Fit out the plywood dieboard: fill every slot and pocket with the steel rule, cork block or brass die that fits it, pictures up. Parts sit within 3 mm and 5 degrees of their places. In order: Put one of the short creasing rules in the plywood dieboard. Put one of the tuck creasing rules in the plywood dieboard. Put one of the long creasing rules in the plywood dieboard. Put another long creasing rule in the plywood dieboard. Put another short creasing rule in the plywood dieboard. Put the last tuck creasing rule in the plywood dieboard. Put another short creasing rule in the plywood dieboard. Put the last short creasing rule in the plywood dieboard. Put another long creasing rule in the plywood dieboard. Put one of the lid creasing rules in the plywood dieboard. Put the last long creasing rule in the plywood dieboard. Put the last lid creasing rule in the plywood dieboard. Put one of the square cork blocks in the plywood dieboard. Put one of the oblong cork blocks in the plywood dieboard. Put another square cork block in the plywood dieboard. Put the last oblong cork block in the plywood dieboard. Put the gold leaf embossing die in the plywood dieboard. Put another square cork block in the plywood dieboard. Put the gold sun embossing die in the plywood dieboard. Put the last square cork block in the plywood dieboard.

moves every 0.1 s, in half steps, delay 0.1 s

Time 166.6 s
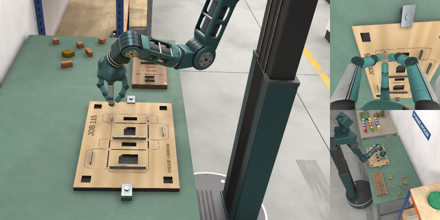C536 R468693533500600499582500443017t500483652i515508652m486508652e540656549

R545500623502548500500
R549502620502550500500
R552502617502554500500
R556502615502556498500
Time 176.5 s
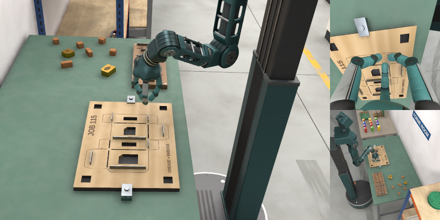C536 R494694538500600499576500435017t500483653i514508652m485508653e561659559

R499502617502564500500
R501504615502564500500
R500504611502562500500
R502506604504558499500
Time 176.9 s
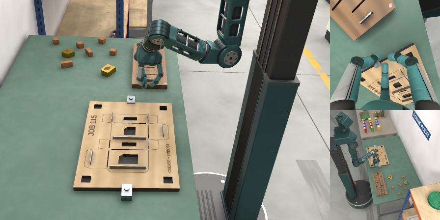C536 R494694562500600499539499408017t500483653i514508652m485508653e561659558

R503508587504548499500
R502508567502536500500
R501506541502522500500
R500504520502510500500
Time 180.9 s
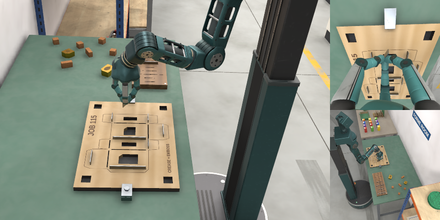C536 R475694520500600501592500462000t500490652i505503651m495503651e542657546

R474506375498452500500
R476508380498456500500
R480508402498466500500
R488508427496474501500
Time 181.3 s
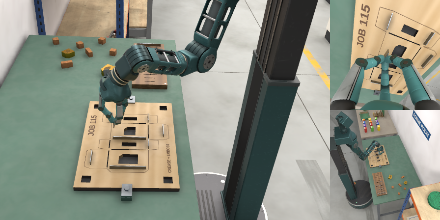C536 R470695495500600501600500495000t500490652i505503651m495503651e534652535

R493508457498484500500
R496506480498492500500
R499502494
R500500498
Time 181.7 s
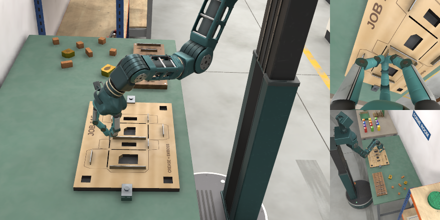C536 R469696486500600500600500506000t500490652i505503651m495503651e533651533

hold
hold
R498512500506500501500
R498524500513498501500
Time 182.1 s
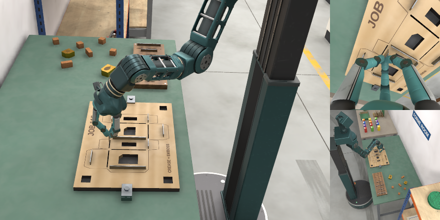C536 R469697486500600502600500505000t500490652i505503651m495503651e533651532

R500528498511498502500
R500524498
R499518496
R500514498498500500500
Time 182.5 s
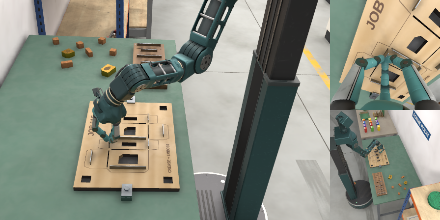C536 R469703486499600507600501506000t500490652i505503651m495503651e532650531

R500516502490500500500
R499518506482500500500
R499512506485500499500
hold
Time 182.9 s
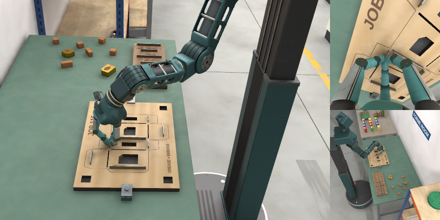C536 R469705486499600498600501506000t500490652i505503651m495503651e534652534

hold
hold
Rt500518490i480489485m521488485
Rt500501500i499500500m501500500
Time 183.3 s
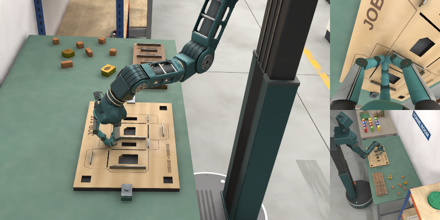C536 R469706486499600497600501506000t500490652i505503651m495503651e534652535

Rt500499500i501500500m499500500
Rt500499499i501501499m499501499
Rt500499499i501501499m499501499
Rt500499499i501501499m498501499
Rt500497499i503502500m497502500
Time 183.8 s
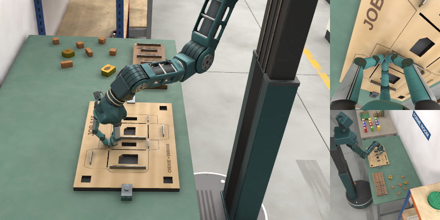C536 R469705486499600497600501506004t500487653i508505651m493504651e534652535

Rm497502500
Rt500499500m498501500
Ri502501500m498501500
R500498500i502501501m498501501
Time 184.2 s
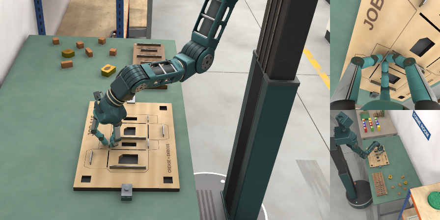C536 R469705486499600497600501506010t500484652i511506651m490506651e534652535

Ri502501501m498501501
R500494500m498501501
R500484500
R500470500502500500500
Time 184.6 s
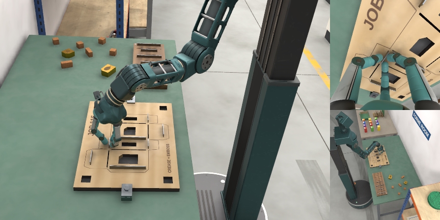C536 R469705486499600498600501506012t500485652i512507652m488507652e534652535

R500458498504500499500
R498458502504502499500t500498500i502501500m498501500
R500468510504504499500
R499478533502512500500
